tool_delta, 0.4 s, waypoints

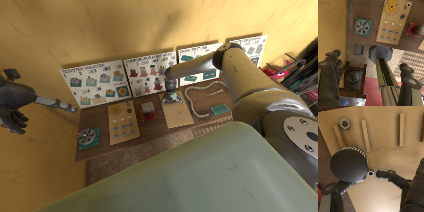R 90 728 497, 6 100 1, 99 -6 12, 19, tips 0 -19 129, 23 102 129, 0 18 131, -23 102 129. L -370 318 164, 0 100 0, 92 0 39, 126, tips 0 76 145, 23 -74 147, 0 -74 147, -23 -74 147. Base. Head -23 57. Camera 739, 0 84 54, 100 0 0

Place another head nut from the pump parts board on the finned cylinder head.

R499500502500500500499t500501500i500501499m500499500r500500500 L500500500500500500500 B500500500
